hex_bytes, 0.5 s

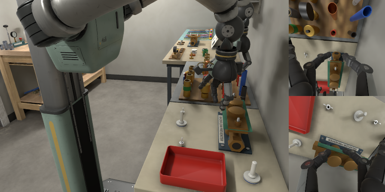R 232 330 645, -2 100 3, -16 -3 99, 30, tips 0 -25 145, 23 103 129, 0 23 147, -23 98 133. L 359 303 868, -2 100 1, 96 2 -28, 30, tips 0 24 145, 23 -102 129, 0 -23 147, -23 -102 129. Base. Camera 468, -2 42 91, 100 5 0

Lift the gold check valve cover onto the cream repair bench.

55A8A87AF82A7DBC28C2B8008008008008008008008008008008008008038047FF800800800C39800800800800800800800800800800800800800800800
